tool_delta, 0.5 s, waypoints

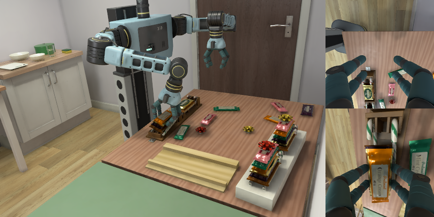R -34 485 981, -32 94 9, 83 33 -46, 40, tips 18 -28 131, 19 28 131, -19 28 131, -19 -28 131. L 234 375 1308, 0 100 -1, 84 0 -54, 53, tips 18 34 131, 19 -35 131, -19 -35 131, -19 34 131. Base. Camera 544, -3 41 91, 100 8 0

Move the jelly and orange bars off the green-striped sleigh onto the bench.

R499489486482505503486t500509498i500486496m500486496r500512497 L500500500500500500501t500500500i500500500m500499500r500501500 B500500500
